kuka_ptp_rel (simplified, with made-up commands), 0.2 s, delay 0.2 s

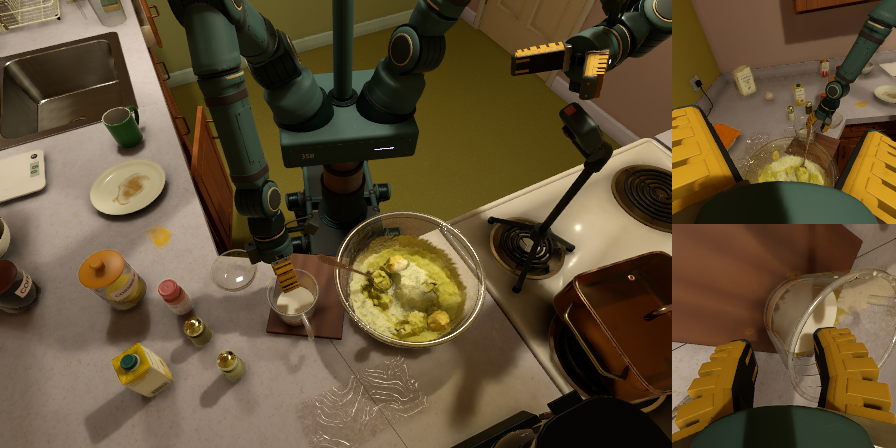R joints -8 35 -18 119 18 3 46, 554 -198 84, 39 13 -91, 86 29 42, 46. L joints 26 2 6 104 66 81 50, 489 230 488, 35 -93 -12, -90 -30 -30, 87. Torso joints 190. Camera 941 -129 836, -56 6 -83, 12 99 -1

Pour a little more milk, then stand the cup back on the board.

R: PTP_REL {A1 0.13, A2 0.00, A3 0.11, A4 -0.07, A5 -0.05, A6 0.06, A7 -0.07}
R: GRIP(0.3)
